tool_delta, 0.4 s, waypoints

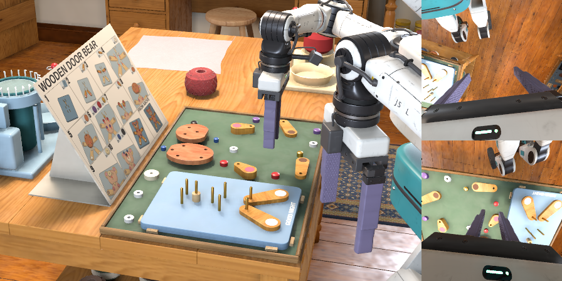R 141 702 1396, 0 100 -1, -26 -1 -97, 40. L 208 581 887, 0 100 0, 21 0 -98, 128. Camera 1601, 0 45 89, 100 -1 0

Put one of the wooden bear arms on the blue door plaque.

R497399499501500550500 L500500500500500500500
